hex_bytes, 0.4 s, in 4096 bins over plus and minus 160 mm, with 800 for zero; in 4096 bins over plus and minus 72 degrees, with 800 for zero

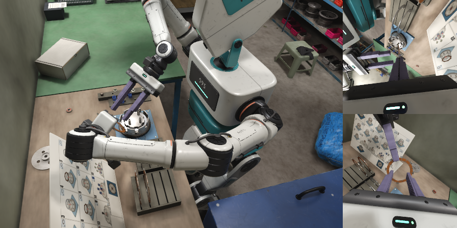R -147 638 573, -59 61 -52, -74 -15 66, 47. L -174 630 505, 1 66 75, -59 61 -53, 1. Base. Camera 855, 3 74 67, 100 -5 0

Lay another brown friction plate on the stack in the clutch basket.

8017F383C800800800A187F9801808800800800FFC800800800
